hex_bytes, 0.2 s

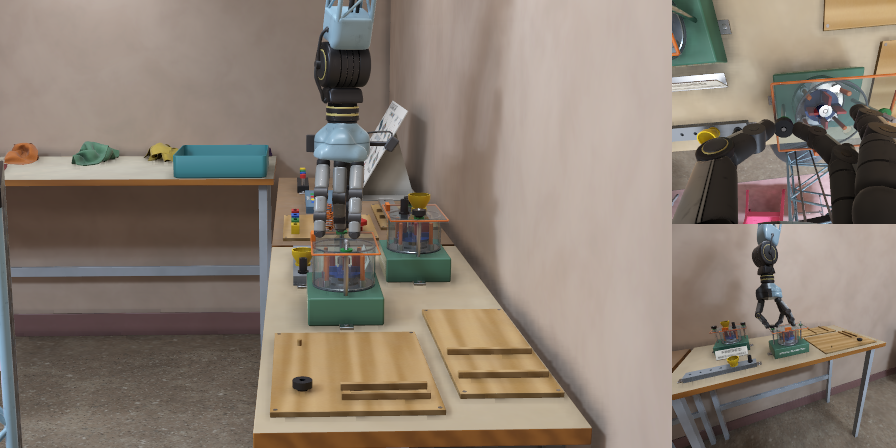R 11 336 1709, 0 100 -1, -9 -1 -100, 21, tips 0 -24 175, 30 94 177, 0 21 178, -30 95 176. Camera 484, 0 20 98, 100 0 0

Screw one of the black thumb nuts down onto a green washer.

800800800800800800F5A8007C2818800800800800853822800800800
